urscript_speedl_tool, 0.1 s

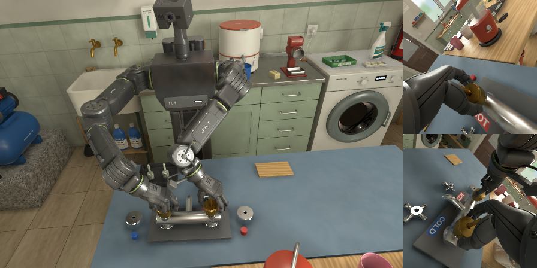R -156 639 512, -1 100 0, 100 1 -1, 48, tips 12 9 105, 20 70 106, 5 70 105, -9 34 54, -18 34 49. L -4 642 515, 0 100 1, -92 0 40, 48, tips 13 -9 105, 20 -70 106, 5 -70 106, -8 -34 55, -18 -33 50. Base. Camera 735, -3 57 82, 100 6 0

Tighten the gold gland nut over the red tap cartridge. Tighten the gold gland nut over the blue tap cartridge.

speedl(in_tool([0.000, 0.000, 0.000, -0.01, -0.02, -0.05]), a=5) # right
rq_move(102) # right
set_thumb([0.000, 0.000, 0.000]) # right
set_index([0.000, 0.000, 0.000]) # right
set_middle([0.000, 0.000, 0.000]) # right
set_ring([0.000, 0.000, 0.000]) # right
set_little([0.000, 0.000, 0.000]) # right
speedl(in_tool([-0.001, 0.001, -0.005, 0.00, 0.00, 0.00]), a=5) # left
rq_move(103) # left
set_thumb([0.000, 0.000, 0.000]) # left
set_index([0.000, 0.000, 0.000]) # left
set_middle([0.000, 0.000, 0.000]) # left
set_ring([0.000, 0.000, 0.000]) # left
set_little([0.000, 0.000, 0.000]) # left
set_base([0.000, 0.000, 0.00])
